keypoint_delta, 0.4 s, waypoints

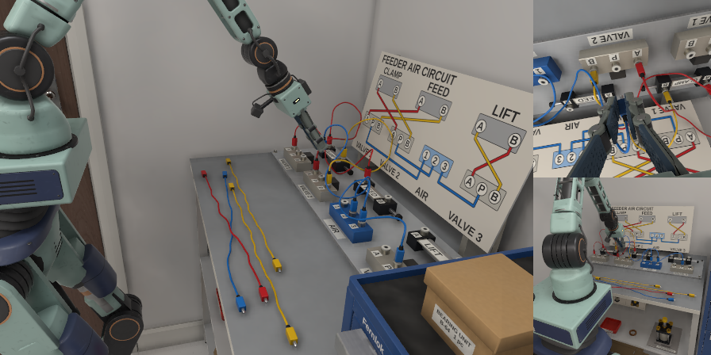R 139 355 972, 55 82 18, -35 2 94, 12. Base. Camera 504, 1 43 90, 100 -2 0

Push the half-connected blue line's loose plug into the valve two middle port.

R501526493503493520508492500 B500500500
